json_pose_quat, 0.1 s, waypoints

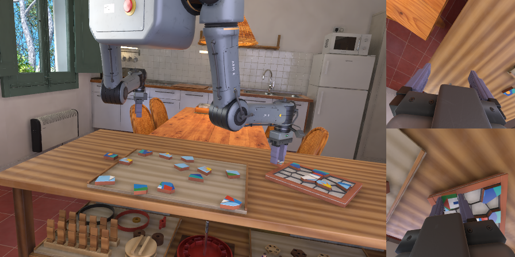R 480 -285 68, 0 0 -100, 98 -20 0, 37. L 390 495 133, 0 0 -100, -57 -82 0, 94. Base. Camera -558 -682 423, 75 62 -23, 65 -76 7
{"right": {"position": [0.480, -0.285, 0.068], "rotation": [0.001, -0.774, -0.634, 0.000], "gripper": 0.037}, "left": {"position": [0.390, 0.495, 0.133], "rotation": [0.002, 0.955, -0.296, 0.001], "gripper": 0.094}, "base": [0.000, 0.000, 0.000]}

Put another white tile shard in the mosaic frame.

{"right": {"position": [0.488, -0.303, 0.066], "rotation": [-0.001, -0.755, -0.655, -0.001], "gripper": 0.033}, "left": {"position": [0.389, 0.495, 0.133], "rotation": [0.001, 0.957, -0.289, -0.001]}}
